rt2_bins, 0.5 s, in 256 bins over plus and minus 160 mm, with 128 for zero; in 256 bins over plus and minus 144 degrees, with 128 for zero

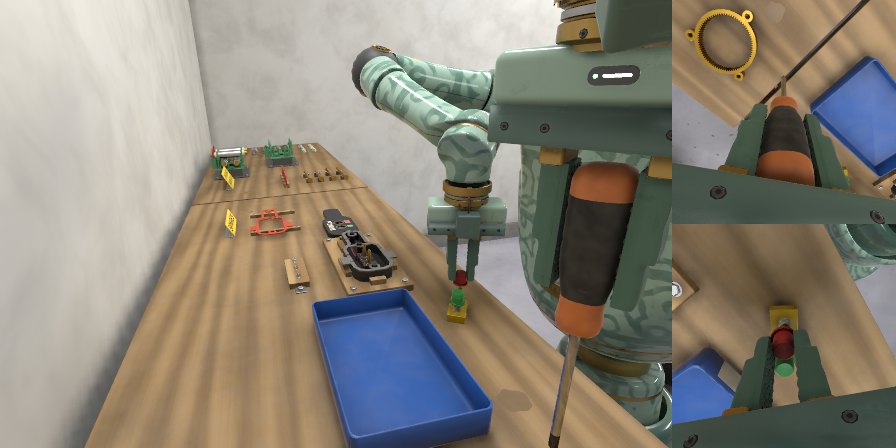R 324 -10 69, -1 0 -100, -93 37 1, 17. L 445 338 263, -1 0 -100, 53 -85 0, 29. Base. Camera 620 504 375, -17 -92 -35, -98 20 -5

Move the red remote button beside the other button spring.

0 128 128 118 128 128 128 231 128 128 128 128 128 128 255 128 128 128
